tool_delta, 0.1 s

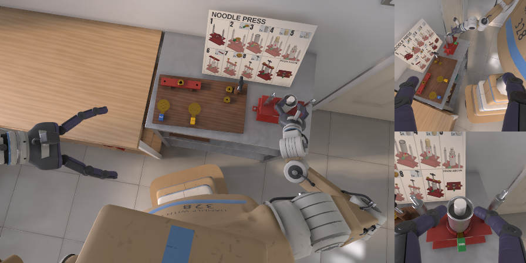R 354 926 287, 25 58 78, 95 -1 -30, 41, tips 0 -29 146, 0 29 147. L -204 557 86, 75 64 16, 20 1 -98, 126, tips 0 75 146, 0 -74 147. Base. Camera 1921, 0 98 19, 100 0 0

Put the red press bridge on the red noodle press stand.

R526500469500500500499t500500500i500499499 L500500500 B500500500
